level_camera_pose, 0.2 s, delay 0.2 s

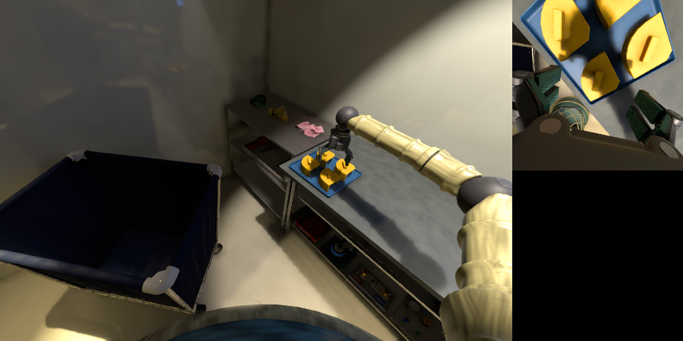R 369 621 759, -1 100 0, 97 1 -23, 112. Base. Head -5 42. Camera 766, 0 67 74, 100 0 0
R592655440499600500597501477112 B500500500 E500500

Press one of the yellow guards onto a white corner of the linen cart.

R592666438500600500598500479074
